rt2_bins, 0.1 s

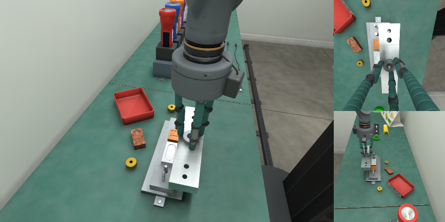R 480 257 126, -1 -1 -100, -73 -69 2, 39. Camera 472 563 462, 16 -73 -66, -97 -24 2

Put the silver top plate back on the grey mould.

0 138 124 128 128 128 128 196
